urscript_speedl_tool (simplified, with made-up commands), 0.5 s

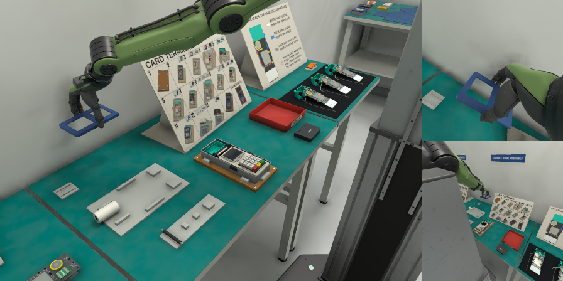R -330 463 775, -1 100 1, -80 -2 61, 78, tips 15 0 124, 24 93 126, 6 93 125, -10 43 56. Base. Camera 1443, 0 57 82, 100 0 0

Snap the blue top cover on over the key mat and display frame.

speedl(in_tool([-0.013, -0.016, -0.014, -0.21, -0.09, -0.27]), a=5)
rq_move(85)
set_thumb([0.000, 0.000, 0.000])
set_index([0.000, 0.000, 0.000])
set_middle([0.000, 0.000, 0.000])
set_ring([0.000, 0.000, 0.000])
set_base([0.000, 0.000, 0.000])
